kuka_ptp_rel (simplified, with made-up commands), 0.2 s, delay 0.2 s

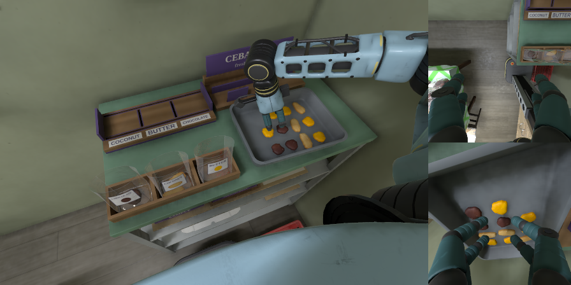R joints 99 59 -114 110 81 -92 66, 423 -329 938, -10 -34 -93, 96 -27 0, 37, tips 19 -26 131, 19 27 131, -19 26 131, -19 -26 131. L joints 154 75 -115 117 122 -115 136, 329 319 1221, 0 0 -100, 0 -100 0, 112, tips 19 66 131, 19 -66 131, -19 -66 131, -19 66 131. Torso joints 729. Base. Head -20 57. Camera 118 -23 1415, 51 -18 -84, -34 -94 0

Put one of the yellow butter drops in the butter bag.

R: PTP_REL {A1 -2.26, A2 0.11, A3 -0.82, A4 -0.97, A5 -1.93, A6 2.31, A7 0.43}
R: GRIP(36.5)
L: PTP_REL {A1 -0.01, A2 0.03, A3 -0.01, A4 -0.01, A5 -0.04, A6 -0.01, A7 -0.05}
